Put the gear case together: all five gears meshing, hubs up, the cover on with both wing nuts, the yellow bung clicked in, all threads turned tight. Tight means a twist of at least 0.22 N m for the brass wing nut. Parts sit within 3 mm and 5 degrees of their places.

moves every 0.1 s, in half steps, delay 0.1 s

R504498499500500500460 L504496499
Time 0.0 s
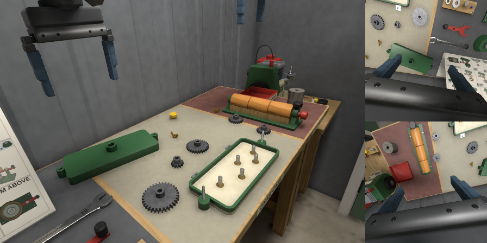C528 R551511437500600500430500429110e670476474 L448529342500600500430500429110e490468222

R502506498500500500460 L501496494
R499518496500500502460 L498496482
R496542491500500502460 L491498461
R490568484500500500460e476522514 L484498438
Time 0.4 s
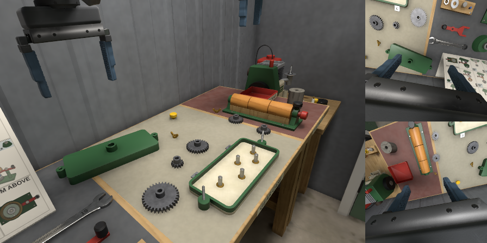C528 R550515436500600500430500429066e669478475 L447529338500600500430500429110e490470218

R485590479500500500467e469526515 L475496419
R484602477e465532516 L472496406
R484604477e463536517 L472496404
R485606479e458536516 L472496404
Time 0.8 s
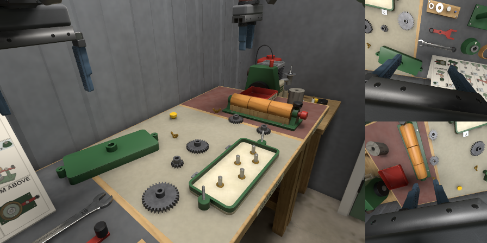C528 R547533432500600501430500429033e666481478 L442529322500600500430501429110e491478206

R483608479e455536517 L471496402
R483606477e450538516 L471496402
R485606479e452538513 L471496402
R487602480e454540513 L474496405
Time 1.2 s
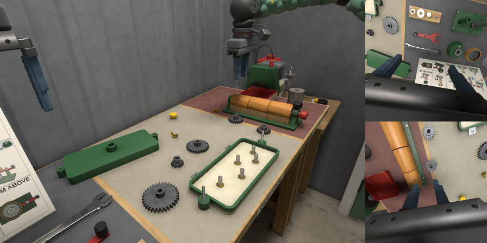C528 R543557428500600500430500429033e658488481 L435529301500600501430501429110e492494192

R491594486e458540512 L477496417e507552466
R496578493e465536510 L482496432e515516476
R502558498e475528508 L489494451e519490485
R504534499e482518504 L495492468e517478494
